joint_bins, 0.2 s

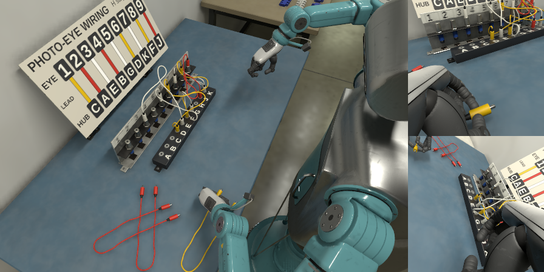R joints 92 89 -89 125 96 -52 -13, 389 -316 193, 0 0 -100, 69 72 0, 14, tips 17 27 106, 18 67 107, 6 43 74. L joints 27 60 -63 129 18 -39 84, 359 121 32, -6 -55 -83, -99 11 0, 1, tips 17 -34 106, 18 -57 108, 7 -44 66. Torso joints 350. Base. Camera 218 505 909, 27 -54 -80, -90 -44 0

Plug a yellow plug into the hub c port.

128 128 128 128 128 128 128 36 128 128 128 128 128 128 128 128 128 168 128 119 139 168 103 103 0 128 127 128 128 129 128 128 128 127 128 128 128 128
